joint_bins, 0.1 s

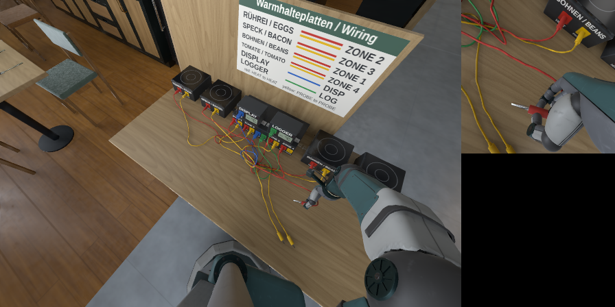R joints -76 41 97 48 15, 147 452 890, -31 -61 -73, 37 63 -68, 1, tips 17 36 106, 18 59 108, 6 45 62. Torso joints 646. Base. Head 108 62. Camera -80 234 1579, -15 45 -88, 95 31 0

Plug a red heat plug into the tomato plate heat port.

132 125 134 119 151 0 128 128 128 128 128 128 128 128 128 128 128 128 128 128 128
